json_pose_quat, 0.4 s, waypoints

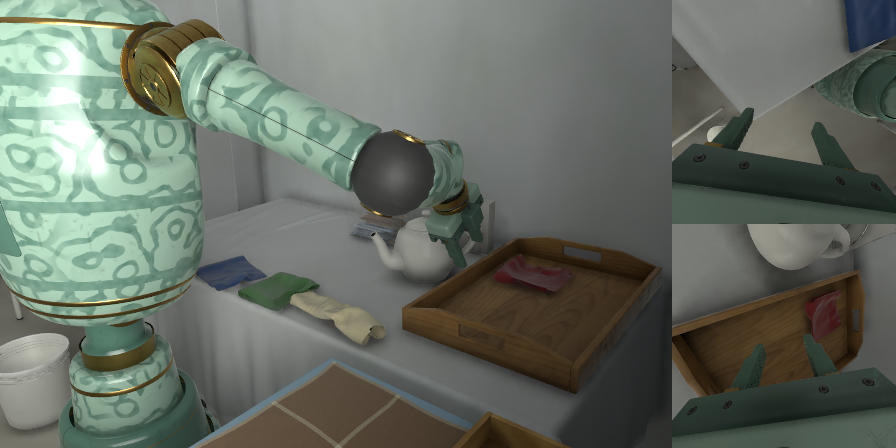R 496 -409 132, 52 0 -85, 85 -1 52, 53. L 278 376 185, 1 0 -100, -71 -71 -1, 81. Base. Camera -332 -884 495, 68 66 -31, 69 -72 -5
{"right": {"position": [0.496, -0.409, 0.132], "rotation": [0.189, 0.682, 0.679, 0.194], "gripper": 0.053}, "left": {"position": [0.278, 0.376, 0.185], "rotation": [0.002, -0.924, 0.382, -0.007], "gripper": 0.081}, "base": [0.000, 0.000, 0.000]}

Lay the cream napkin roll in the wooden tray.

{"right": {"position": [0.465, -0.382, 0.127], "rotation": [0.164, 0.689, 0.685, 0.170], "gripper": 0.060}}
